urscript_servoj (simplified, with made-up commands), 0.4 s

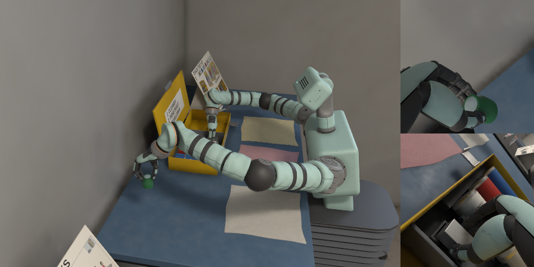R joints 68 68 -41 85 143 -101 -32, 548 -264 41, 0 -4 -100, -4 100 -4, 20, tips 12 20 105, 16 52 105, 4 52 105. L joints 116 70 -86 69 112 -79 53, 691 326 212, 0 1 -100, -100 -8 0, 21, tips 13 -19 105, 18 -53 105, 4 -53 106. Torso joints 157. Base. Camera 353 1289 946, 14 -86 -49, -98 -17 2
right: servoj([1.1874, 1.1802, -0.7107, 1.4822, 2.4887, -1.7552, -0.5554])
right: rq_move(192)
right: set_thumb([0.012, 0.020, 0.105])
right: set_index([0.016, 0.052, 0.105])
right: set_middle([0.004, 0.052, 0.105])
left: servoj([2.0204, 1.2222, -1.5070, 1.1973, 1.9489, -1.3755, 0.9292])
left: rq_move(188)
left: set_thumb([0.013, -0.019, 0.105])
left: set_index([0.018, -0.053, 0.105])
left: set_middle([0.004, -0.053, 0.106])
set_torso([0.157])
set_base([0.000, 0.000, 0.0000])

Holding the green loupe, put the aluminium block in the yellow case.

right: servoj([1.1611, 1.1790, -0.6880, 1.4676, 2.5169, -1.7435, -0.5916])
right: rq_move(240)
right: set_thumb([0.012, 0.038, 0.100])
right: set_index([0.016, 0.043, 0.102])
right: set_middle([0.004, 0.047, 0.103])
left: rq_move(234)
left: set_thumb([0.014, -0.034, 0.101])
left: set_index([0.017, -0.043, 0.102])
left: set_middle([0.003, -0.048, 0.103])
set_base([0.000, 0.000, 0.0004])
